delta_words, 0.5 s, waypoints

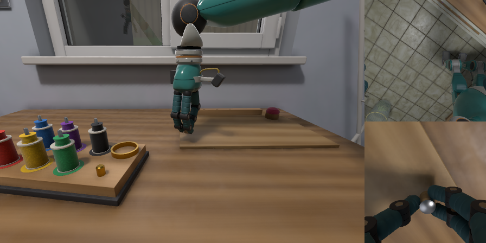R 15 149 382, 0 100 1, -48 1 -88, 8, tips 0 -14 145, 12 11 147, -12 13 147. L -467 -285 -79, 0 100 0, 83 0 56, 126, tips 0 75 145, 12 -74 147, -12 -74 147. Base. Head -34 20. Camera 195, 0 34 94, 100 0 0

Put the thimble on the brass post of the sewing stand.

R left 115 up 30 near 122 tipaway 0 close 8t500506497i500496498m500494498 L right 0 B500500500 E500500
